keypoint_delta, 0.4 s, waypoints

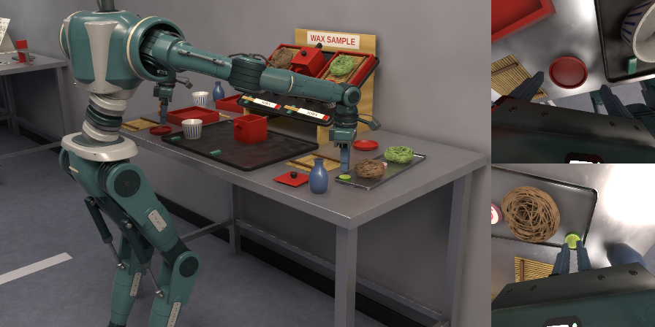R 265 560 1543, 0 100 0, -33 0 -95, 14. L -331 541 2096, -19 98 -3, 14 -1 -99, 106. Base. Camera 606, -1 33 94, 100 3 0

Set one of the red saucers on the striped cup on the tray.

R500500500 L491516509500499499487498497 B500500500
